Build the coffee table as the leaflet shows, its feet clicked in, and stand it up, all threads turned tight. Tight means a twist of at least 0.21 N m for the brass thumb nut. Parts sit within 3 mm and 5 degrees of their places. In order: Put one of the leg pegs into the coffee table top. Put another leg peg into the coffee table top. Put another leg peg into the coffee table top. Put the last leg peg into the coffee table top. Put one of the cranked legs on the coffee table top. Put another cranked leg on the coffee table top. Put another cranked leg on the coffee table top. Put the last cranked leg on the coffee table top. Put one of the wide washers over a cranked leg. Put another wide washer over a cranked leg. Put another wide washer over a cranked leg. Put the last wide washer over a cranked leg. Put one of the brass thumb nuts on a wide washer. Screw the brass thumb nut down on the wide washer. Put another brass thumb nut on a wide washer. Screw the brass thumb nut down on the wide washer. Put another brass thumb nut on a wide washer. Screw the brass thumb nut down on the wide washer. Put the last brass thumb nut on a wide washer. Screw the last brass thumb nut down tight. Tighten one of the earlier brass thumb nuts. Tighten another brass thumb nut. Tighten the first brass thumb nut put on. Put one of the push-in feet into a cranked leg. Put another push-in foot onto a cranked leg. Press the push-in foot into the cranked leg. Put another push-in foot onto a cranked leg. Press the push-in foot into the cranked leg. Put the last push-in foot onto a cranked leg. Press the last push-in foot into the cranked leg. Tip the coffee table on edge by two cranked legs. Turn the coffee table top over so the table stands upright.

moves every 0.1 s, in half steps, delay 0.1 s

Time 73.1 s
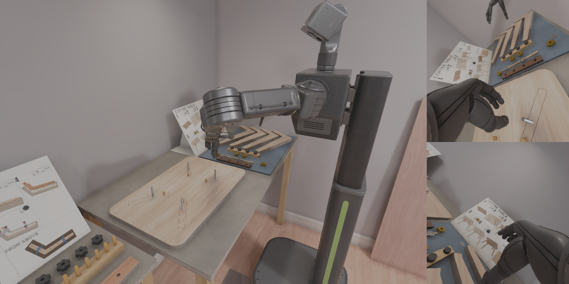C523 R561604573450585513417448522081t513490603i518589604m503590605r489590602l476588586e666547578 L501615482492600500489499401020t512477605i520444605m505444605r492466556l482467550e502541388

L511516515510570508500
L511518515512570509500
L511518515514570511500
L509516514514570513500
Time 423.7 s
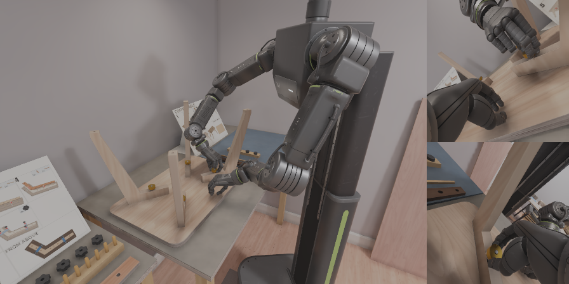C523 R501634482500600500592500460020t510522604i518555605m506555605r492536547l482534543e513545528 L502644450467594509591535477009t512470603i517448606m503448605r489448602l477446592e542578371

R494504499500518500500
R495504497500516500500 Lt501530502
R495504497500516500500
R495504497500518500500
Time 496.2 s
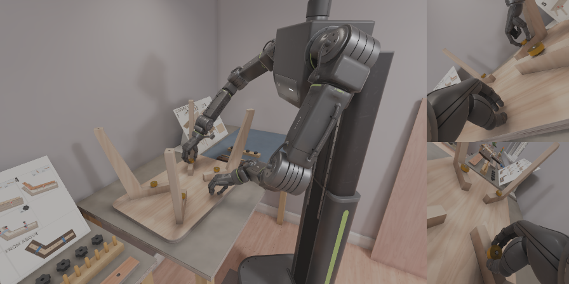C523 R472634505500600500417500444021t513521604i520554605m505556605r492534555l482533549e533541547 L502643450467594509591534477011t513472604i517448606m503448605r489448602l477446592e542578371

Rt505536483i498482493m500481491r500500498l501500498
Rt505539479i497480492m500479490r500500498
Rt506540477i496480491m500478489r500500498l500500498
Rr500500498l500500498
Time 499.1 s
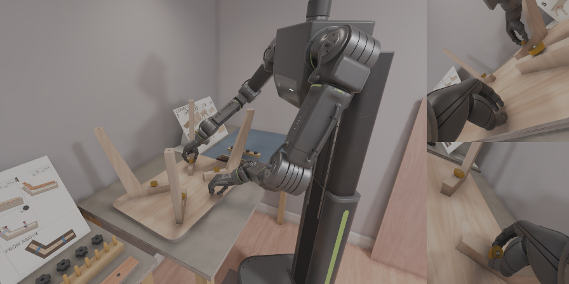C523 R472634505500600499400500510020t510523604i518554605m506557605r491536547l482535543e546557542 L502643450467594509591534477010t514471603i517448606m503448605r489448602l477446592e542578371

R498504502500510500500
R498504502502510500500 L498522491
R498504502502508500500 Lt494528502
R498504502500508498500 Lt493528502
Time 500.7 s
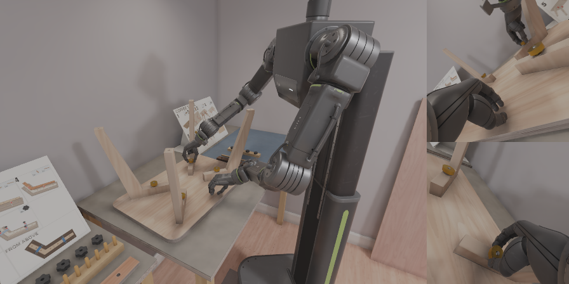C523 R472634505499600499402499520020t511522604i518554605m506556605r491536547l482535543e547559540 L502644451467594509591534477011t513471603i517448606m503448605r489448602l477446592e542578371

Rt502508498i500497499m499496499 Lt494528502
Rt500499500i499501500m500501500 L498522491t494527502
Rt500499500i499502500m501501500
Rt501499500i499502500m501502500
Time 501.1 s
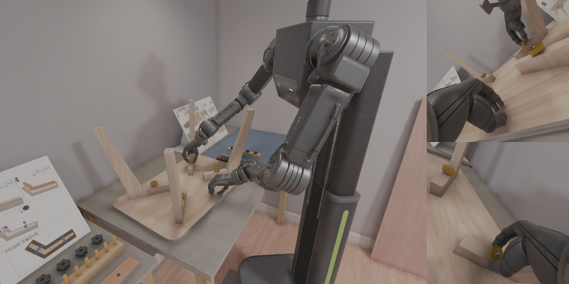C523 R472634505499600499402499520024t510520604i519555605m506558605r491536547l482535543e547559540 L502644451467594509591534477011t513472602i517448606m503448605r489448602l477446592e542578371

Rt501499500i499502500m500502500 L498522489t495527503
Rt502493500i500507500m500507500r500500501l500500501
Rt502490500i501512500m499508500r501497503l500499503 Lt495526503
Rt502493500m499505500r500498505
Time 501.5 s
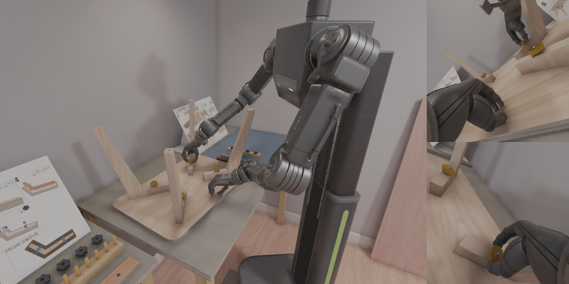C523 R472634505499600499402499520033t511516604i518560605m506563606r491536548l482535544e547559540 L502644451467594509591534477011t513471603i517448606m503448605r489448602l477446592e542578371

Rt501498500i501504500r500499503l501499504
R497490497i501499500r500500502l501499503
R496452499r500500502l501499503
R496424499
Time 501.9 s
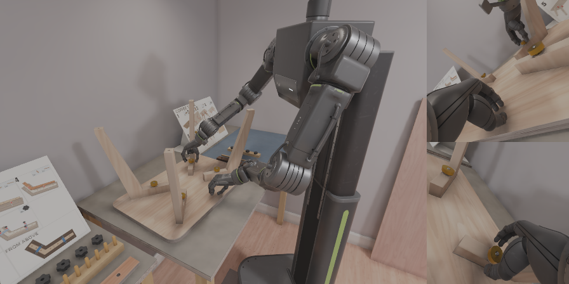C523 R472633505499600499402500521042t512512604i520566605m505566606r492534552l482533548e547559540 L502644451467594509591534477011t513471603i517448606m503448605r489448602l477446592e543578371

R497438497r500500502
R497468497500500498500r500500502l500500501
Lt495526503
hold
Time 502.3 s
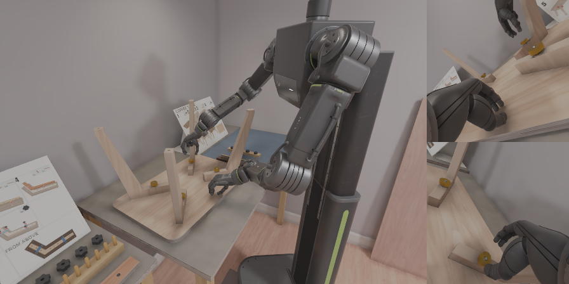C523 R472623505500600499402500520042t512512604i520566605m505566606r492534554l482533550e547555544 L502644450467594509591534477011t513471603i517448606m503448605r489448602l477446592e543578371

Rr500500501 Lt496526502
hold
hold
R494506499 L496522491
R494506499
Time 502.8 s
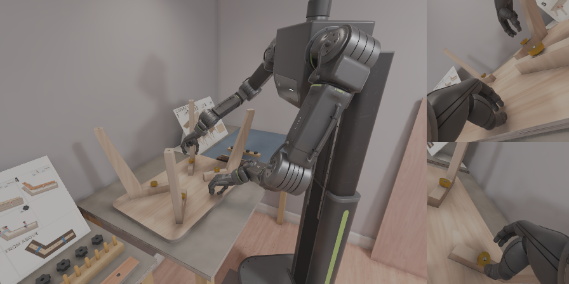C523 R472623505500600499402500521042t512512604i520566605m505566606r492534555l482533550e547554544 L502644450467594509591534477010t513471603i517448606m503448605r489448602l477446592e543578371

hold
R494504499
Lt496526502
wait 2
Ri500501500
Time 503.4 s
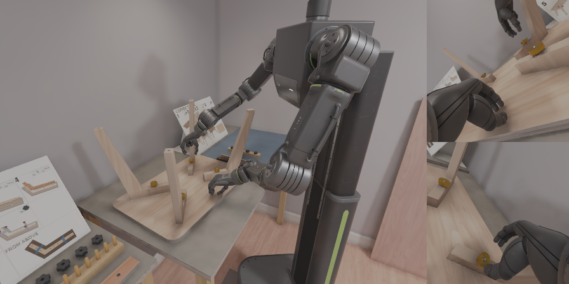C523 R471623505500600499402500521042t512512604i520566605m505566606r492534555l482533550e547554544 L502644450467594509591534477011t513472603i517448606m503448605r489448602l477446592e542578371

Rt500497501i499505501m499495498
Rt500490501i497513501m499481487
Rt500482500i495519499m499472471
Rt501481499i495517498m500477465
Ri496510498m501489474 Lt496525503
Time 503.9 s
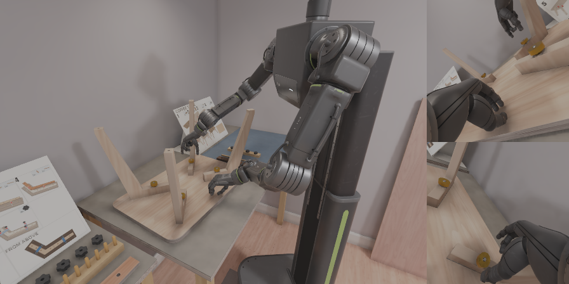C523 R471623505500600499402500521051t512499605i516582606m504542585r492534555l482533550e547554544 L502644450467594509591534477011t513472603i517448606m503448605r489448602l477446592e543578371

Rt500494499m501499487 L497522493
Rm501500493
Rm500500496
R504504499494498501500t500505501i500497501 L496518491
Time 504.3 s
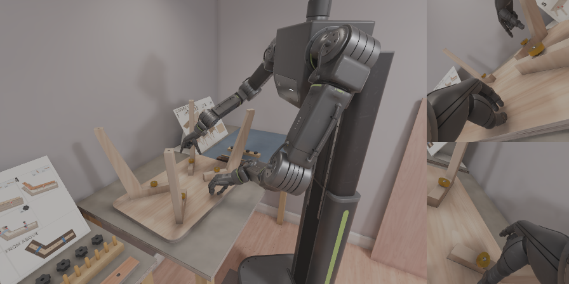C523 R472623505500600499402500521061t513489603i513589604m505537564r492534555l482533550e547554544 L502643450467594509591534477010t512471604i517448606m503448605r489448602l477446592e542578371

R531498499474494507500t500511501i499491501 L496504491t497526501
R560492505455492511500t500513501i499489501 L496486489
R581488515440492512500t500510500i500489500 L502466480t497524501
R585490531435498508500t500509499i500488500 L506458460t498516500
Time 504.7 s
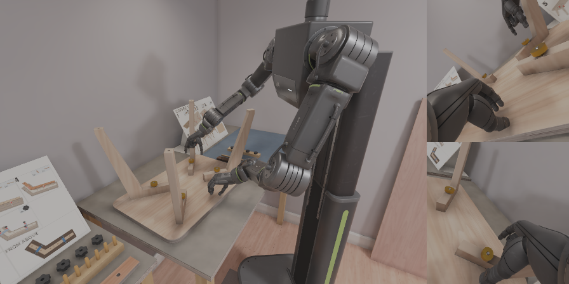C523 R478622506496598483402499518043t513501605i512578605m505536563r492534555l482533550e552550549 L502641450467594509591534477026t511486606i517448606m503448605r489448602l477446592e542578370

R581502552436510505500t500511500i500488500 L511466422498500498500t501492500e502482433
R574518573441526500500t500512500i500489500 L512486388499500496500t502481499e507474409
R566532594454542494500i501492500m500500499 L515498364497500493500t502481499e515464395
R561542607469554491500t500497500i500499500m500501500 L517504356497500493500t502488499e523458392
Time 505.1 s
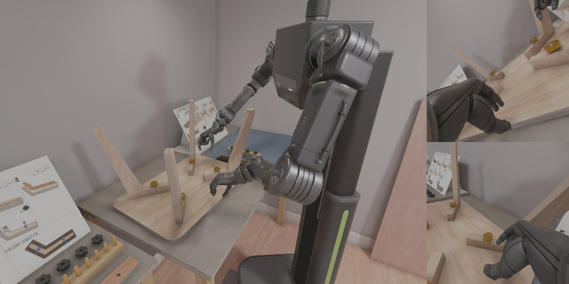C523 R492622514490585449403504525024t513513605i513564605m505536562r492534555l482533550e565539557 L504636436469595508592532476021t511482606i517448606m503448605r489448602l477446592e543575357

R562544610484562490500t500501500i500499500 L519504355497500493500t501494499e529452396
R567544608494568490500t501510498i501488498m500500499r500500499 L519506357497500493500e532446400
R572538603502570490500t500500499i500499500m500499500r500501500 L519504357497500493500e534440407
R577532598508570491500t499500500r500500501 L519504357499500494500e535434413
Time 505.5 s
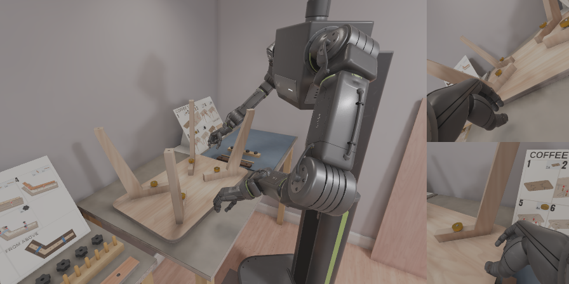C523 R504629535473580447422513561015t513519604i514557605m505537562r492534555l482533550e587542552 L508636409473596506593528475013t513473604i517448606m503448605r489448602l477446592e548563333

R585526592514568491500t499497501m500500501r500500501 L519504357499500494500e538430420
R592520587516568491500 L519506355497500493500e540428427
R598512585521568490500 L519506357497500493500e543428434
R601510581523566491500e592524414 L519506357497498493500e543426442
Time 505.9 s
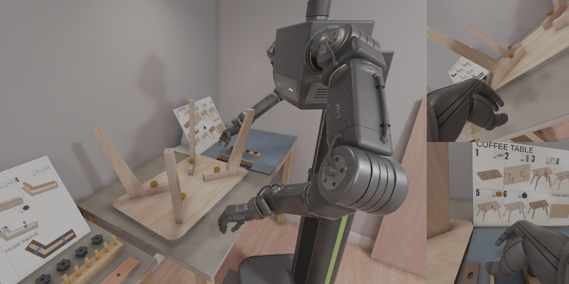C523 R516631549461585464447512584021t512516605i513562605m505536562r492534556l482533550e601545544 L512636387476597506594524475013t513473604i517448606m503448605r489448602l477446592e553553322

R595512574523562491500e572528413 L519506357497498493500e542426448
R577520560520554492500e547532422 L516504370497500493500
R543532536513536495500 L509504412
R512538513507520495500
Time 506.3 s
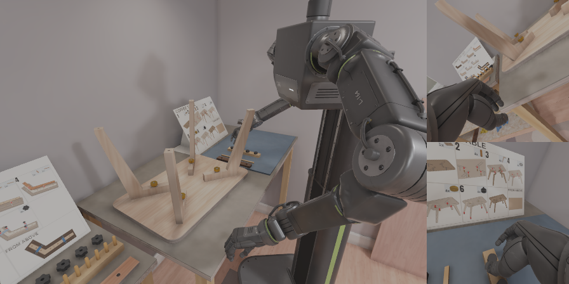C523 R532633563456589488479503598021t512516605i513562605m505536563r492534556l482533550e613550530 L515636364480598504595520475013t513473604i517448606m503448605r489448602l477446592e560541313

R496530501 L499506485
hold
hold
R499504496
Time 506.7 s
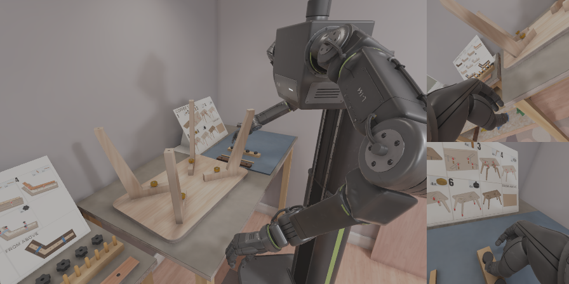C523 R532637564457590492485501599021t512516605i513562605m505536563r492534556l482533550e612555526 L515636361481598504595520475013t513473604i517448606m503448605r489448602l477446592e561538312

hold
hold
hold
R498502498 L496506499
R500500498 L494508501
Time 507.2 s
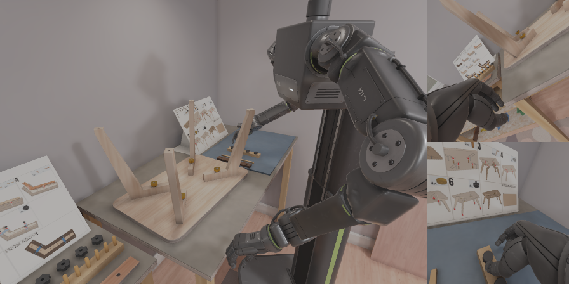C523 R532638564457590492485501599021t512516605i513562605m505536563r492534556l482533550e612556525 L515636361480598504595520475013t513473604i517448606m503448605r489448602l477446592e561538312

L492508500
R501500496 L494508499
hold
hold
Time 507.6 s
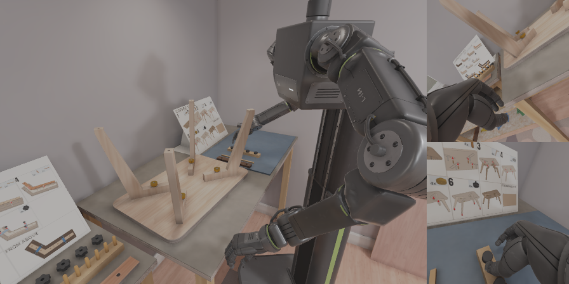C523 R533637564457590492485501599021t512516605i513562605m505536563r492534556l482533550e612555525 L515636361480598504595520475013t513473604i517448606m503448605r489448602l477446592e560539312

hold
R493512496502500500500
R487522495
R483530494
R483530494
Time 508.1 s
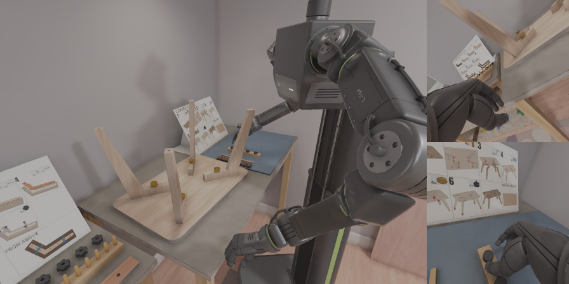C523 R532639564457590493485500599021t512516605i513562605m505536563r492534556l482533550e612557524 L515636361480598504595520475013t513473604i517448606m503448605r489448602l477446592e560539312

R489522496
hold
hold
hold
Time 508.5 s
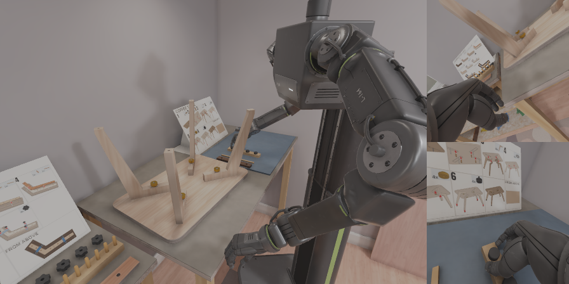C523 R530642563457590493485500599021t512516605i513562605m505536563r492534556l482533550e609560523 L515636361480598504595520475013t513473604i517448606m503448605r489448602l477446592e560539312

hold
R497502497t500507500i500495500
hold
Rt500507500i500495500
Rt500503500i500494500
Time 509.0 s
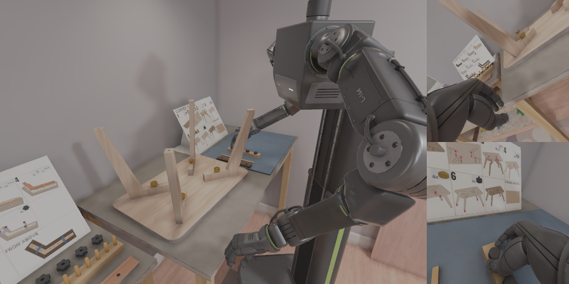C523 R530642563457590493485500599015t513521605i513560606m505536563r492534556l482533550e609560523 L515636361480598504595520475013t513473604i517448606m503448605r489448602l477446592e560539312

Rt500501500
Ri500492499
Ri501491499
Ri501491499
Rt500501499i501491499
Ri501490499
Ri501489499
Ri501488499
Rt499501500i501486498
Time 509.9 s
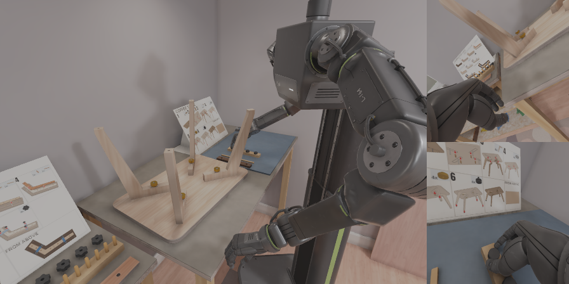C523 R530642564457590494485500599014t513520604i512557607m505536563r492534556l482533550e609560522 L515636361480598504595520475013t513473604i517448606m503448605r489448602l477446592e560539312

Ri502485498
Rt500504499i502486496r500500499
Rt501510498i503481495m500500498r500500498l500500498
Rt501514497i503478493m500500497r500500497l501500498
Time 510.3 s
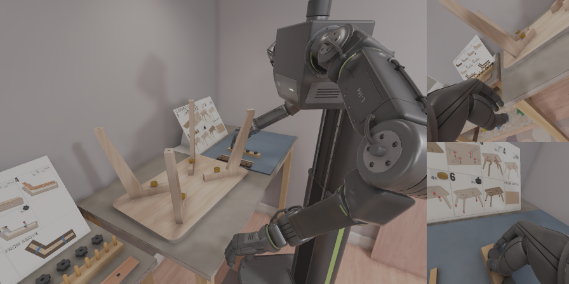C523 R530642564457590494485500599010t513522604i513554607m505536562r492534555l482533550e609560522 L515636361480598504595520475013t513473604i517448606m503448605r489448602l477446592e560539312

hold
Rm500500497r500500498l501500498
Rt500510497r500500498
Ri504478493m500500497r500500498l500500498
Rr500500498l500500498
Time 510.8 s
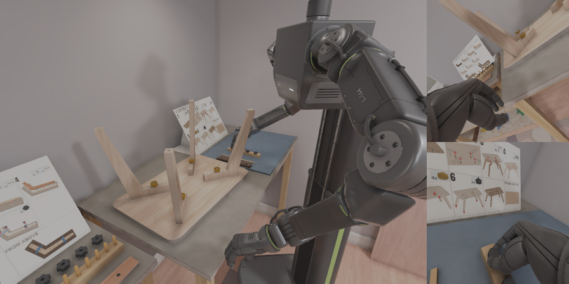C523 R530642564457590494485499599007t513525604i512553607m505537558r492534552l483533547e609560523 L515636361480598504595520475013t513473604i517448606m503448605r489448602l477446592e560539312

hold
Rt501512497i501482493m500500497r500500498l500501498
R497502495
R499488496
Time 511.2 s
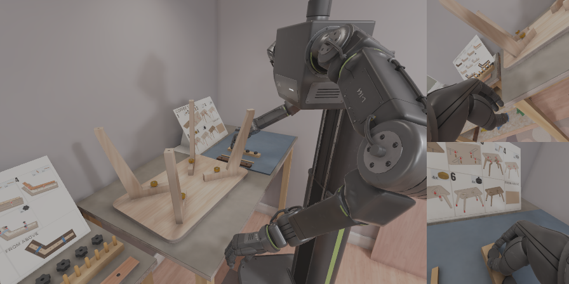C523 R530642564457590493485500599008t511523604i513550607m505537555r492533550l482533545e609560523 L515636361480598504595520475013t513473604i517448606m503448605r489448602l477446592e560539312

R499470496t503513497m500501498r500501498l500501499
R495446495e524454532
R489430494500496500500e524444542
R464414486502490498500i503485495r499501499l500501499e512438558
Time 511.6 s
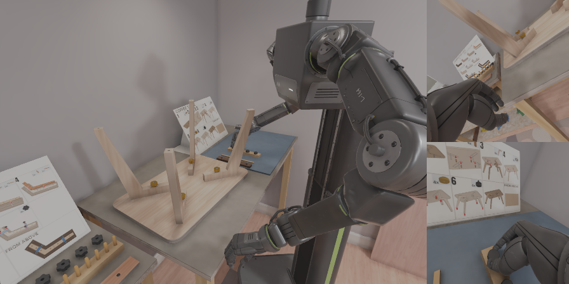C523 R530638563457590493485500599009t512521605i513549606m505538553r492534548l482534543e611557524 L515636361480598504595520475013t513473604i517448606m503448605r489448602l477446592e560539312

R435402478503482497500
R414394471503474495500
R407392468503470495500e467438575
R405390467503468495500e470458553
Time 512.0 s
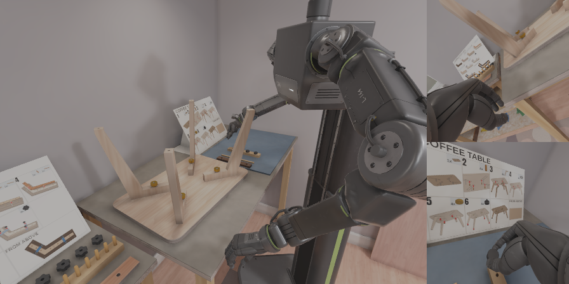C523 R522621561459591491476499597009t513521605i514549607m505538553r491535547l482535543e610548535 L515636361480598504595520475013t513473604i517448606m503448605r489448602l477446592e560539312

R407390468503466495500e473482531
R408386470503462495500e473498521
R410384472501458494500e467504520
R411382477501454496500t503515496r500501500e461492528
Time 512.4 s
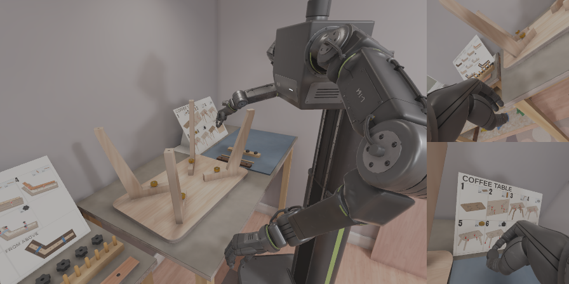C523 R506601556465592485458498591009t513521605i514549607m505538553r491535547l482535543e603545543 L515636361480598504595520475013t513473604i517448606m503448605r489448602l477446592e561539312

R412382479498448498500e455474539
R416380482496444499500e450450551
R416380482494440501500e445452547
R416378482491438502500e437452544
